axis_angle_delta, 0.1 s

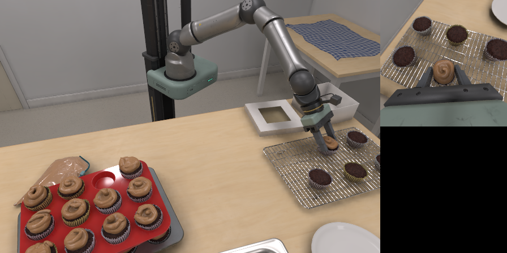R 808 -38 55, 64 -1 -77, -2 -100 0, 54. Base. Camera 964 -832 689, -55 54 -64, 70 71 -1

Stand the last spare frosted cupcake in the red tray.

position: 0.0 -0.1 1.7; rotation: -0.14 -0.96 0.24 0.1; gripper: 5.4
